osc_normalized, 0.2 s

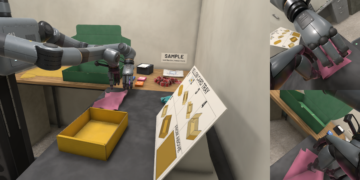R 494 235 67, 0 -4 -100, -15 99 -4, 57, tips 17 10 124, 27 83 125, 6 84 124, -16 84 121. L 574 260 58, 0 -4 -100, -16 99 -4, 37, tips 17 -20 124, 26 -73 125, 6 -73 125, -15 -74 121. Base. Camera 803 -809 444, -15 92 -35, 99 16 1

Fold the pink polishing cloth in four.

[0.015, 0.051, -0.069, -0.009, 0.002, -0.003, -0.18, 0.000, 0.000, 0.000, 0.000, 0.000, 0.000, 0.000, 0.000, 0.000, 0.000, 0.000, 0.000, -0.002, 0.005, -0.005, -0.011, -0.007, -0.005, 0.24, 0.000, 0.000, 0.000, 0.000, 0.000, 0.000, 0.000, 0.000, 0.000, 0.000, 0.000, 0.000, 0.000, 0.000, 0.000]
